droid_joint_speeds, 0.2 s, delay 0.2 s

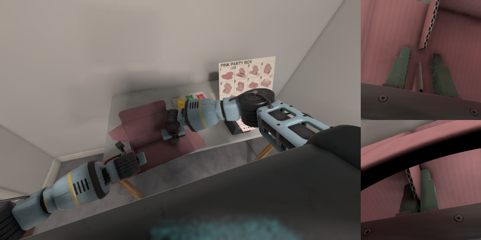R joints 87 20 -108 79 73 -62 65, 494 -100 796, 9 1 -100, 4 -100 0, 2. L joints 59 29 -84 107 19 -82 87, 441 109 807, 51 5 -86, 12 -99 1, 30. Torso joints 495. Base. Head -17 49. Camera 115 -23 1416, 63 -19 -75, -30 -96 0

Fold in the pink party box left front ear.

[0.00, 0.00, 0.00, 0.00, 0.00, 0.00, 0.00, 1.00, 0.00, -0.01, 0.01, -0.06, 0.00, 0.04, -0.03, 1.00, -0.001, 0.000, 0.000, 0.00, 0.00, 0.00]
